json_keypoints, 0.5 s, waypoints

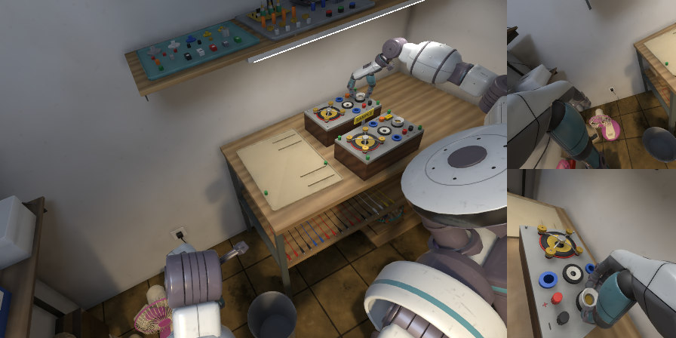R 762 -673 145, 1 0 -100, 93 37 1, 36, tips 21 27 153, 34 83 155, 9 83 155. L 513 456 293, 0 0 -100, -100 0 0, 119, tips 21 14 152, 30 -130 154, 6 -130 154. Base. Camera 130 503 944, 59 -42 -69, -69 -71 -16
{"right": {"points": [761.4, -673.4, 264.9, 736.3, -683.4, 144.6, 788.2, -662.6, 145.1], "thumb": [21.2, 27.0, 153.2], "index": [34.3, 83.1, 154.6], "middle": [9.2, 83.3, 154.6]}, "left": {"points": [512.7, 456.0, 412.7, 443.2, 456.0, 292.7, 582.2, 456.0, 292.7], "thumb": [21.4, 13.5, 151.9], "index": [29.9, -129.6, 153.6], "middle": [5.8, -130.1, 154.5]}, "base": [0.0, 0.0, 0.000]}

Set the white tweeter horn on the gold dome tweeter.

{"right": {"points": [761.7, -673.4, 260.6, 743.4, -680.4, 140.5, 781.4, -665.2, 140.8], "thumb": [23.2, 38.5, 151.7], "index": [33.3, 77.1, 153.6], "middle": [8.7, 78.8, 153.1]}, "left": {"points": [513.0, 456.1, 412.6, 443.4, 456.0, 292.6, 582.4, 456.1, 292.5]}, "base": [0.1, -0.1, 0.000]}
